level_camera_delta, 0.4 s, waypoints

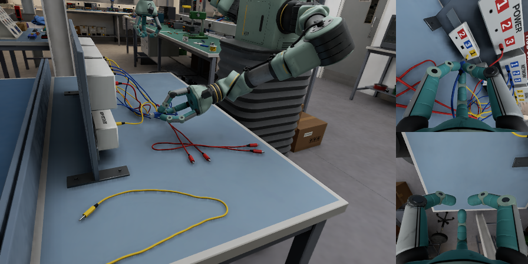R -222 153 1207, 0 100 0, -99 0 12, 26, tips 0 -21 132, 18 10 132, -18 11 133. L -79 287 668, -88 28 -39, -27 -96 -9, 8, tips 0 9 145, 11 -6 147, -13 -7 146. Base. Camera 384, 4 46 89, 100 -8 0

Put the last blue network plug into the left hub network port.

R500500501500500500501t500500500i500500500m500500500 L442531474500500500492t500490495i480509488m519509488 B500500500
